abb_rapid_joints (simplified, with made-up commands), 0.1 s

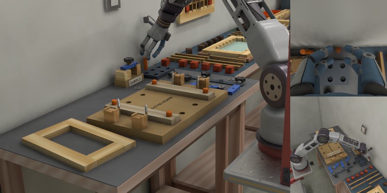R joints 30 43 74 23 39 45, 1016 -330 47, 50 0 -87, 0 -100 0, 29, tips 18 -22 147, 18 23 146, -18 22 147, -18 -22 146. Torso joints 324. Base. Camera -60 1215 531, 55 -77 -34, -82 -57 -5
MoveAbsJ [29.6,42.7,74.5,23.3,38.8,45.1], v10, fine, tool0;
g_MoveTo 28.7;
Set_thumb [18.2,-22.0,146.8];
Set_index [18.4,22.7,146.4];
Set_middle [-18.4,22.1,146.5];
Set_ring [-18.4,-22.1,146.1];
Set_torso [324.0];
Set_base [0.0,0.0,0.0];

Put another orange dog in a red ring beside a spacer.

MoveAbsJ [29.6,43.3,75.2,24.0,37.5,44.1], v60, fine, tool0;
g_MoveTo 28.8;
Set_index [18.4,22.5,146.4];
Set_middle [-18.4,22.4,146.0];
Set_ring [-18.4,-22.4,146.2];
Set_base [0.1,0.0,0.0];
